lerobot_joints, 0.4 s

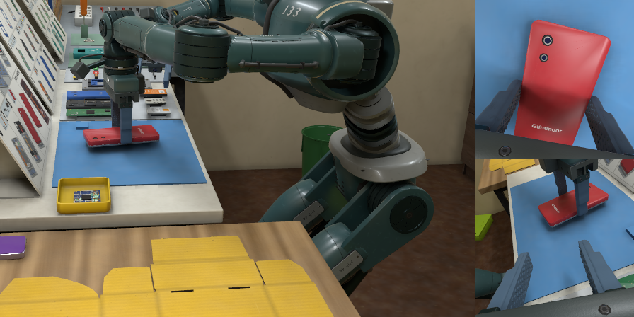R joints 78 73 -84 126 -52 36 -52, 382 -111 91, 15 88 -46, 99 -17 0, 53. L joints 95 24 -94 95 -85 88 -99, 455 59 31, -1 -1 -100, 18 -98 0, 71. Torso joints 254. Base. Camera 507 1454 487, -19 -92 -34, -98 19 5
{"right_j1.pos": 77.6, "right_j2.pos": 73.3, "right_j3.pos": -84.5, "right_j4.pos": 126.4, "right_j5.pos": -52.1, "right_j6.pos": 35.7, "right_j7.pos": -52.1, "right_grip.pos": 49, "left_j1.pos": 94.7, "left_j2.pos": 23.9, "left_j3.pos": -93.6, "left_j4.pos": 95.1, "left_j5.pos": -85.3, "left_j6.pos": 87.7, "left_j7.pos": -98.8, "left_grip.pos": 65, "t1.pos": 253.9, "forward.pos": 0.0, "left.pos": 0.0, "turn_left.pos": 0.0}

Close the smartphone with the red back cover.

{"right_j1.pos": 77.8, "right_j2.pos": 74.5, "right_j3.pos": -84.0, "right_j4.pos": 127.2, "right_j5.pos": -51.5, "right_j6.pos": 36.3, "right_j7.pos": -52.0, "right_grip.pos": 54, "left_j1.pos": 93.4, "left_j2.pos": 24.6, "left_j3.pos": -94.5, "left_j4.pos": 94.5, "left_j5.pos": -86.6, "left_j6.pos": 86.5, "left_j7.pos": -98.6, "left_grip.pos": 56, "t1.pos": 253.9, "forward.pos": -0.1, "left.pos": -0.1, "turn_left.pos": 0.0}
